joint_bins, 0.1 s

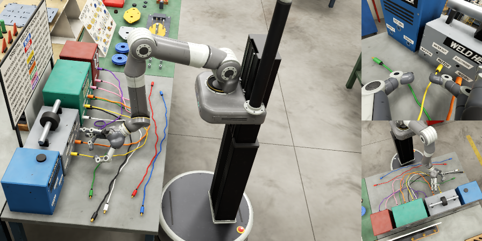R joints -9 65 1 121 11 -74 96, 635 134 87, 79 27 -56, 43 -88 18, 33, tips 0 -29 158, 30 124 157, 0 27 160, -30 122 159. Torso joints 922. Base. Camera 465 1417 1490, -13 -73 -67, -99 8 9

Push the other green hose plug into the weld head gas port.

124 129 126 124 115 135 127 54 128 128 128 128 128 128 128 128 128 128 128 128 129 128 128 128
